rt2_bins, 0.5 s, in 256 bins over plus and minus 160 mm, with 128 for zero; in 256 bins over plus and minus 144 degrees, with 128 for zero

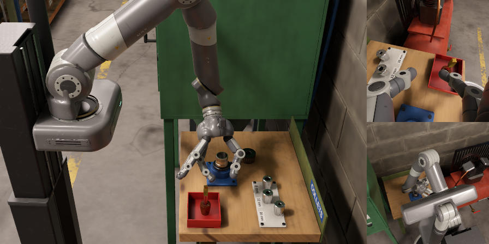R 481 -23 119, 17 -71 -68, -97 -23 0, 44, tips 0 -35 176, 30 123 158, 0 32 178, -30 124 157. Camera 420 -1082 1028, -4 82 -56, 100 5 0

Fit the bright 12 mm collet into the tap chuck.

0 212 142 125 127 127 141 182 128 128 128 128 128 128 128 128 128 128 128 128
